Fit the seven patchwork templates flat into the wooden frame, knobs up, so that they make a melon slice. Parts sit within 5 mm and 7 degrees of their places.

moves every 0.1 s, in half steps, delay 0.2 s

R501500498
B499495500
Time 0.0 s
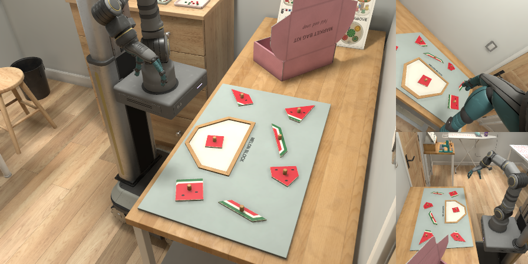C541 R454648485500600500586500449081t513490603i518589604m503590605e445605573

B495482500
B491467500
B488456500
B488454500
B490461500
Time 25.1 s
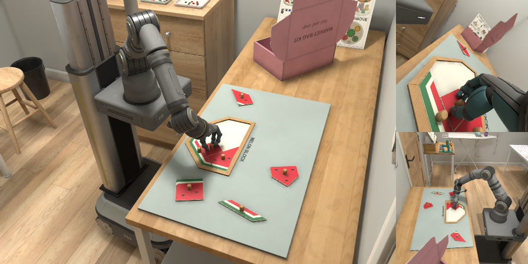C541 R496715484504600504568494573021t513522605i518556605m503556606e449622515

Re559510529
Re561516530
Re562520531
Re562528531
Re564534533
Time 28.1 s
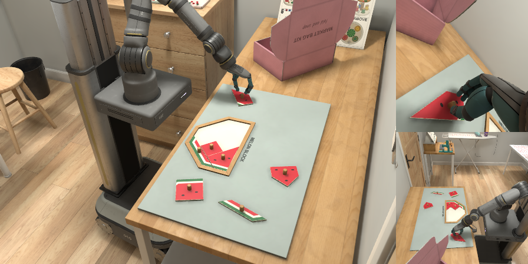C541 R528709555500600500594500465021t513522605i518556605m503556606e446613584

hold
R500500497
hold
R498500496
hold
R500500497
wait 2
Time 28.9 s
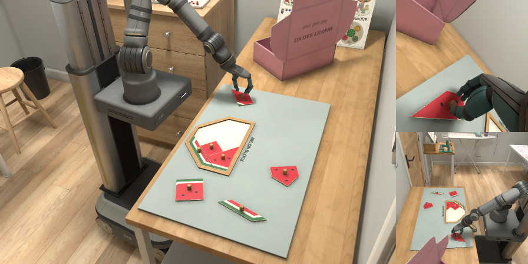C541 R528709555500600500594500465021t513522605i518556605m503556606e446613584

R501516498t500504500i500497500m501496500
R501530498t500506500i500494500m501494500
R501534498t500506500m500494500
R501524498501500498500t500505500i500494500m500494499
Rt500505500i500494500m500494500
Rt500505500i500494500m500494500
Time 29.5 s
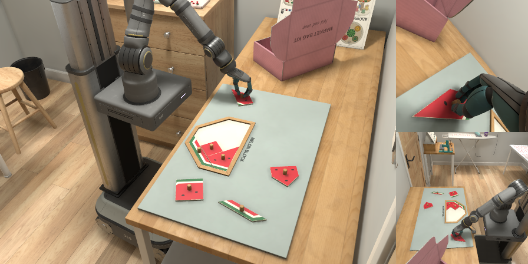C541 R528714555500600500594500465011t513528605i518551606m503551606e449612580

Rt500501499m500499499
Rt500506498i499497498m500498498
Rt500508497i499496498
R498498499t500506498i499498498
R500486497
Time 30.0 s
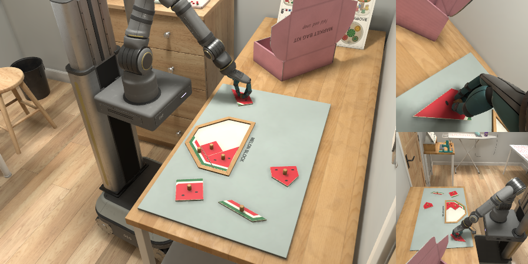C541 R528715555500600500594500465006t513529605i518547606m503548605e450611576

R497474495500504500500i500497499
R487472476499516502500
R472480453499534502500
R458486426500552500500
R447486408500564500500
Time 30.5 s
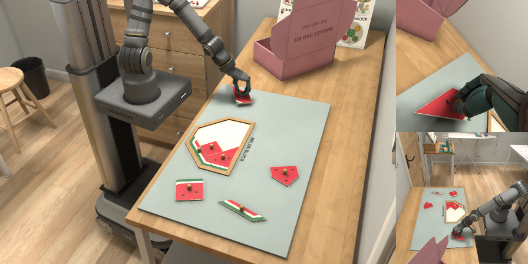C541 R527711553500600500592500461006t513529604i518548605m503548606e448613583

R441486399500570500500e508576590
R438488396500574500500e524582580
R438494396500574500500t500506499i500496499e541580560
R437498395500574500500t500507498
R437502395499572502500
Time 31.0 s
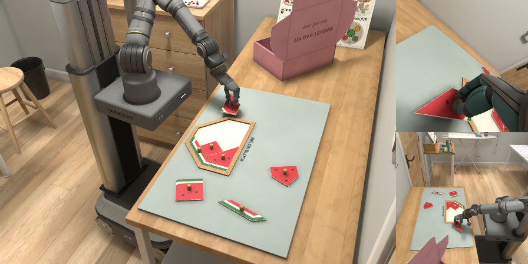C541 R515708533500600501562501422006t513529604i518548606m503548606e447626601

R438506396499574502500m500497498
R438510396499574502500t500505499
R440514397499572502500t500506498
R448512412500560500500
R460510433500546500500m501497499
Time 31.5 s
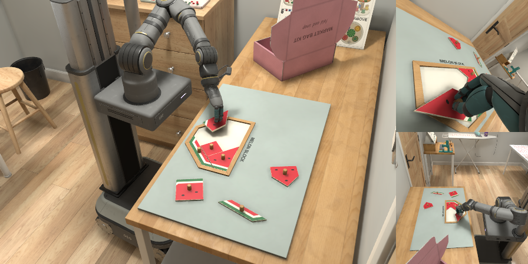C541 R502710511500600501511501401005t513530605i518547606m503548605e462640605

R477506459500526500500
R490502481499512502500
Rt500505499
Rt500504499i499497499
hold
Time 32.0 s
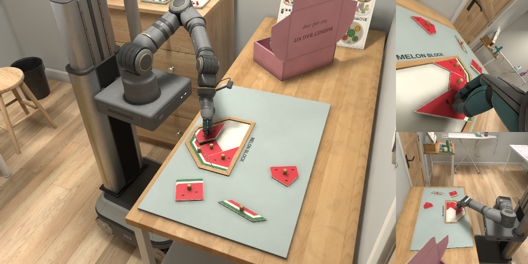C541 R495711499500600500484500401005t513530604i518547606m504549605e474646598

Ri499498499m500497499
hold
R501502498500496497500e499500502
R501508498498488496500
R501512498498484496500
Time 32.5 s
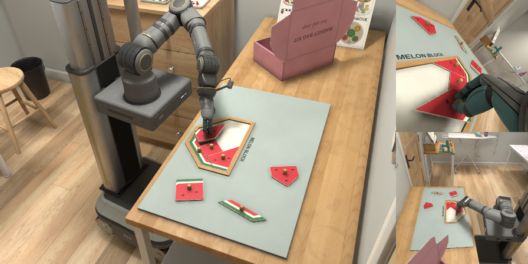C541 R495711500500600500484500401006t513529605i518548605m503548605e474646599

R501514498
R498512499
R495510496
R495508496t500502499i500499499m500499499
R495506496t500501500i500499500m500499500
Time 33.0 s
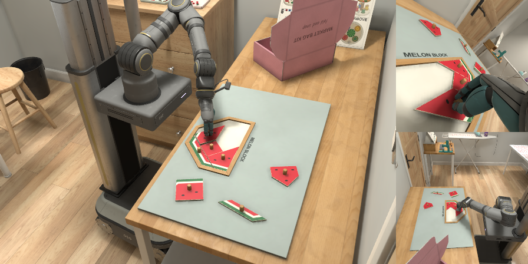C541 R496714500502600499492499400006t513529605i518548605m503548605e473644598

Rt500499500i500501500m500501500
R500502497t500498500i500502500m500502500
Rt500498500i500503500m500503500
Rt500497500i500503500m500503500
Rt500494500i500507500m500506500
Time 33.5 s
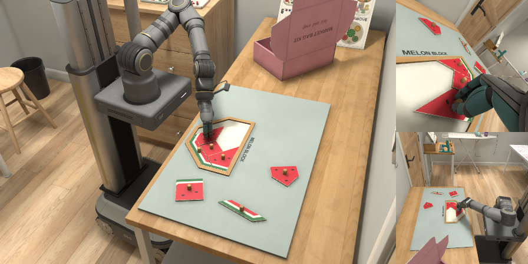C541 R495715499502600499492499400009t513528605i518549605m503550605e474644598

Rt500495500
hold
Rt500499500
R498486499
R498462499
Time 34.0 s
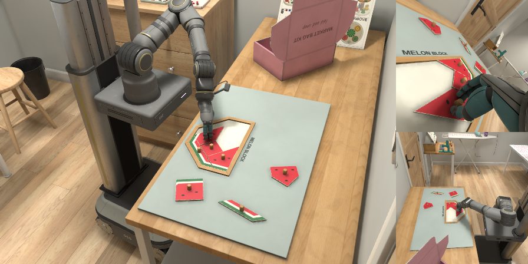C541 R495715499502600499492499400021t513522605i518556605m503556605e474644597

R496452483500492500500
R489462454500476500500
R480480421502460501500
R471490395500446503500e474356338
R467494381499440502500e444358302
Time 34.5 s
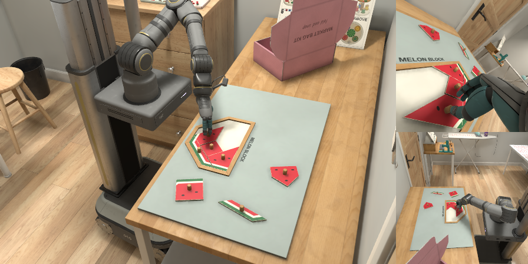C541 R494708495502600500500500400022t513522605i518557605m503556605e472639596

R463494375497436500500e427390298
R463492373497436500500e446442322
R464492368497434500500
R466496367497432500500
R464504365497430500500
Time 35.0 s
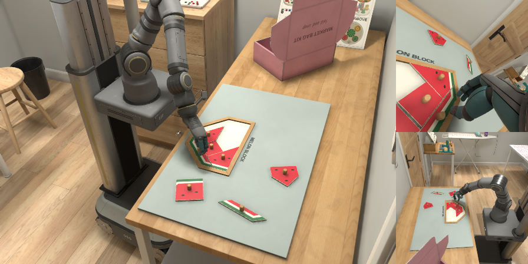C541 R487707470500600501544501410022t513522605i518557605m503556605e464614557

R463510373498432499500
R469514393500442500500
R478514424502458501500
R488512458502476501500
R494506485
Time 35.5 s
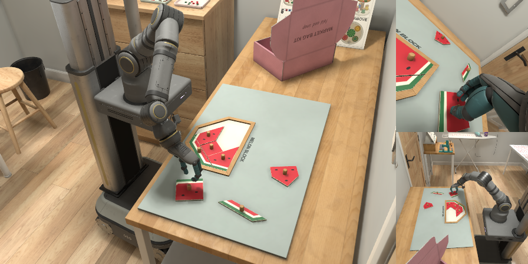C541 R480708442500600500580500440022t513522605i518557605m503556605e466624527

hold
hold
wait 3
R502500501
hold
hold
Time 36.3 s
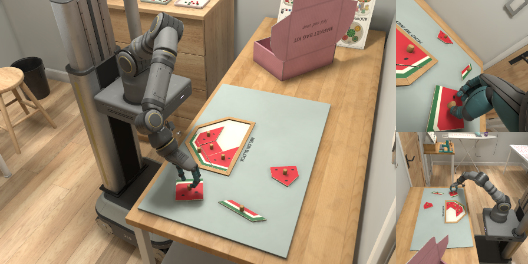C541 R479709439500600500584500446022t513522605i518557605m503556605e466628520

hold
R500516500t500502500i500499500m500498500
R498530499t500506500i500495500m500495500
R498534499m500495500
R500526500t500506500i500495500m500494500
Rt500505500i500495500m500494500
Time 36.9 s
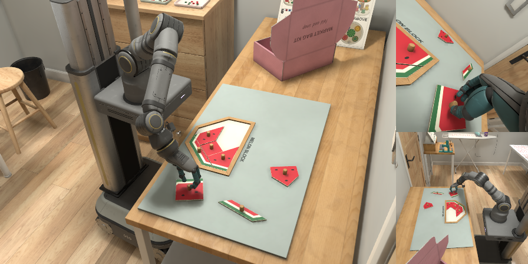C541 R479711439500600500584500446018t513524605i518555605m503555605e466629520

Rt500505500i500495500m500494500
Rt500502500i500494500m500498500
Rt500503499i500498499m500498499
Rt500507497i500497498m501497498
hold
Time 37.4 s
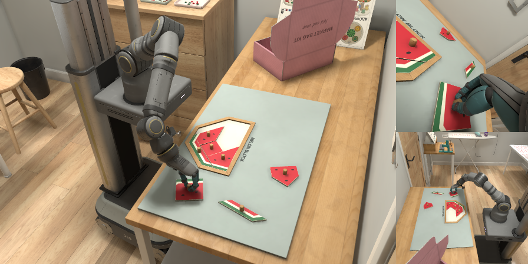C541 R479714439500600500584500446007t513529605i518549606m503548606e466630518

R500488500501500498500t500506498
R503474503t500505499
R515470523500504497500m500497499e506478531
R530474548498508499500
R547476578500514500500
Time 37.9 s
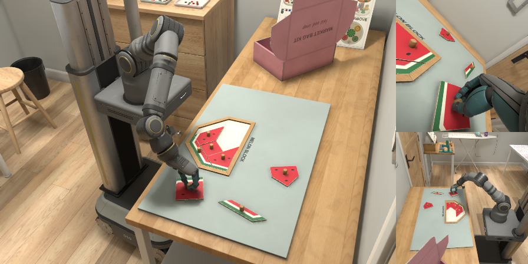C541 R479713439500600500584500446006t513530604i518548605m504548606e466629519

R557474597500516500500
R563480608502518501500t501506498
R564490611502518501500t501507498
R564498611502520501500e471458588
R565500609500520500500i499497499m500496498e466464578
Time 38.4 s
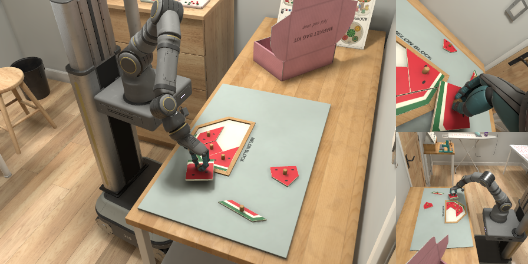C541 R489707456501600500579499438006t513530605i518548605m504548606e466619535

R565500609500520500500e464470571
R565500609500518500500e466478565
R565500609503518500500e482490574
R565502609503518500500e511510596
R567510611500518500500e536532619
